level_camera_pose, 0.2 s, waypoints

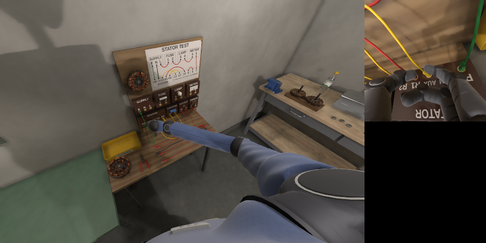R -224 804 759, -19 68 71, -98 -13 -14, 0, tips 0 -32 170, 15 5 175, -15 -25 120. Base. Head -20 45. Camera 931, 0 72 70, 100 0 0
R444701440481568571402487486000t500500500i500500500m500500500 B500500500 E500500

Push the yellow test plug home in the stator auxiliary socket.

R456693441481568571402487486000t500499500i500503503 E503500
